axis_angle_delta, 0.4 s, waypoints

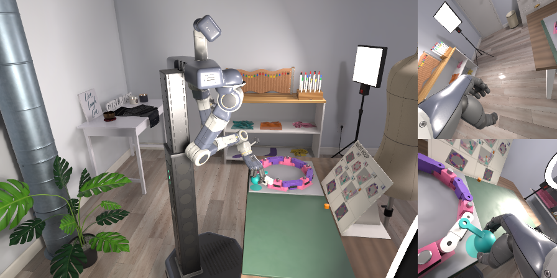R 258 -130 74, 0 0 -100, 26 -97 0, 48, tips 15 15 124, 24 77 125, 6 77 125, -10 42 56, -22 42 51. L 303 471 212, 0 0 -100, -100 -8 0, 49, tips 15 -15 124, 21 -79 125, 4 -79 125, -12 -79 122, -28 -81 109. Base. Camera -400 -1278 849, 31 87 -38, 94 -35 -4

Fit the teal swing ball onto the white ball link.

right position: 0.0 0.0 -1.4; gripper: 3.3; thumb: 0.2 2.9 -0.7; index: -0.2 -1.6 -0.3; middle: 0.0 -1.4 -0.4; ring: 0.0 0.0 0.0; little: 0.0 0.0 0.0
left position: 0.0 0.0 0.0; rotation: 0.99 0.16 0.02 0.1; gripper: 4.9; thumb: 0.0 0.1 0.0; index: 0.0 0.0 0.0; middle: 0.0 0.0 0.0; ring: 0.0 0.0 0.0; little: 0.0 0.0 0.0
base: 0.0 0.0 0.0
